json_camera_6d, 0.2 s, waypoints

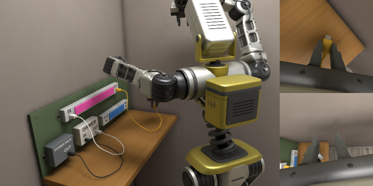R 226 -360 1240, 21 50 84, 96 4 -27, 34. L 86 72 1432, -7 67 74, 98 -11 19, 18. Base. Camera 614, -5 -95 -31
{"right": {"position": [0.226, -0.360, 1.240], "rotation": [0.165, -0.863, 0.478, 0.963, 0.036, -0.268], "gripper": 0.034}, "left": {"position": [0.086, 0.072, 1.432], "rotation": [-0.209, -0.733, 0.647, 0.976, -0.112, 0.188], "gripper": 0.018}, "base": [0.000, 0.000, 0.000]}

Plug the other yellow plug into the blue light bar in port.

{"right": {"position": [0.226, -0.360, 1.240], "rotation": [0.165, -0.863, 0.478, 0.963, 0.036, -0.267], "gripper": 0.034}, "left": {"position": [0.075, 0.067, 1.440], "rotation": [-0.413, -0.701, 0.581, 0.891, -0.181, 0.416], "gripper": 0.000}, "base": [0.000, 0.000, 0.000]}
